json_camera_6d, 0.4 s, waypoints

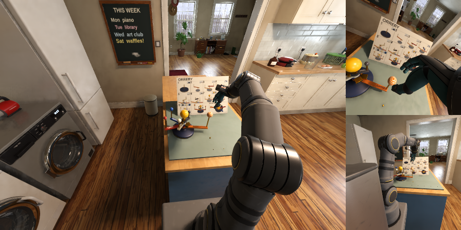R 231 -61 628, -30 69 66, 25 -61 75, 44, tips 13 11 104, 20 68 105, 6 68 105. Base. Head -5 39. Camera 1479, 0 -77 -63
{"arm": {"position": [0.231, -0.061, 0.628], "rotation": [-0.922, -0.388, -0.011, 0.248, -0.609, 0.753], "gripper": 0.044, "thumb": [0.013, 0.011, 0.104], "index": [0.020, 0.068, 0.105], "middle": [0.006, 0.068, 0.105]}, "base": [0.000, 0.000, 0.000], "head": [-0.086, 0.687]}

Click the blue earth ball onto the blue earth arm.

{"arm": {"position": [0.288, -0.059, 0.600], "rotation": [-0.924, -0.370, -0.094, 0.173, -0.625, 0.761], "gripper": 0.044, "thumb": [0.013, 0.011, 0.104], "index": [0.020, 0.068, 0.105], "middle": [0.006, 0.068, 0.105]}, "base": [0.000, 0.000, 0.000], "head": [-0.084, 0.687]}
